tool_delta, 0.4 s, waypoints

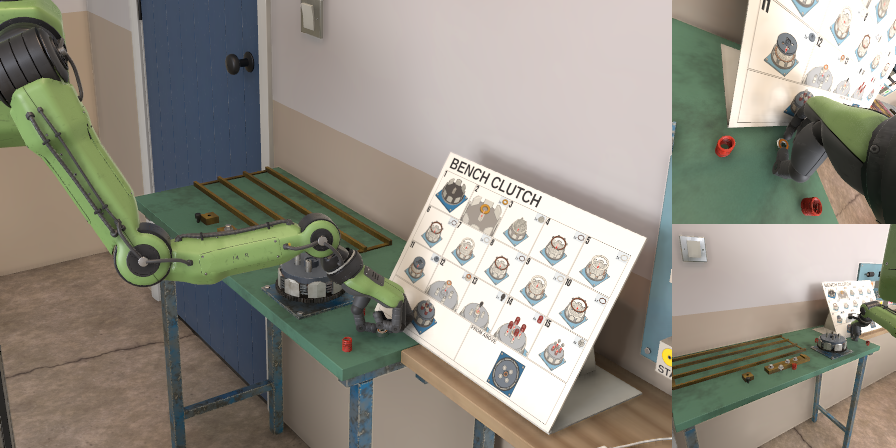R 87 842 1469, 4 100 0, 99 -4 -10, 7, tips 17 30 107, 18 62 108, 6 43 74, -10 40 66. Base. Camera 844, 0 40 92, 100 -1 0

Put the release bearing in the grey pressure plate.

R500500500500500500493t501504497i501494497m500500497r500500497 B500500500
